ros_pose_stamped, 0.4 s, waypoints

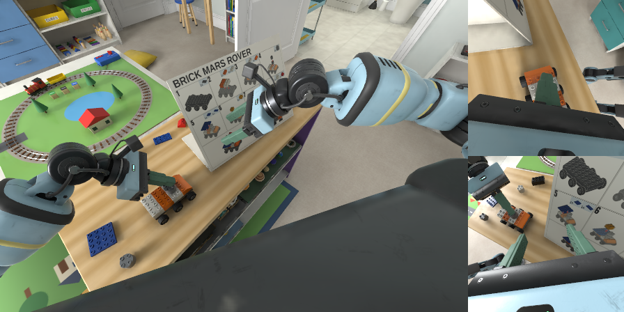R 503 -111 188, 30 67 -68, 91 -41 -1, 73. L 454 75 89, -1 -67 -74, -100 2 0, 0. Base. Camera 180 -22 544, 54 -17 -82, -30 -95 0
right_pose: {position: {x: 0.5034, y: -0.1114, z: 0.1878}, orientation: {x: -0.772, y: -0.494, z: -0.334, w: 0.221}}
right_gripper: {position: 0.0734}
left_pose: {position: {x: 0.4541, y: 0.0747, z: 0.0890}, orientation: {x: 0.654, y: -0.666, z: 0.251, w: 0.255}}
left_gripper: {position: 0.0000}
base: {forward: 0.0000, left: 0.0000, turn_left: 0.000}

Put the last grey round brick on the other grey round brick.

right_pose: {position: {x: 0.5042, y: -0.1113, z: 0.1882}, orientation: {x: -0.772, y: -0.494, z: -0.334, w: 0.221}}
left_pose: {position: {x: 0.4523, y: 0.0769, z: 0.1112}, orientation: {x: 0.657, y: -0.664, z: 0.253, w: 0.251}}
left_gripper: {position: 0.0400}
